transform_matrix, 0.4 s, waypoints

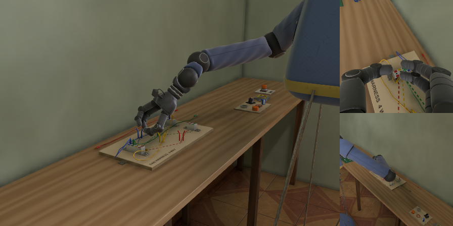R 716 17 126, 46 50 -73, 85 -48 21, 16, tips 0 -20 159, 15 19 160, -15 19 160. Base. Camera -66 1033 604, 52 -80 -31, -84 -54 0
matrix: 0.244 0.851 0.465 0.716 0.721 -0.480 0.500 0.017 0.648 0.213 -0.731 0.126; gripper: 0.016; thumb: 0.000 -0.020 0.159; index: 0.015 0.019 0.160; middle: -0.015 0.019 0.160
base: 0.000 0.000 0.000

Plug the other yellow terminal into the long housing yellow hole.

matrix: 0.210 0.958 0.193 0.731 0.933 -0.256 0.254 0.030 0.292 0.127 -0.948 0.107; index: 0.015 0.018 0.160; middle: -0.015 0.018 0.161
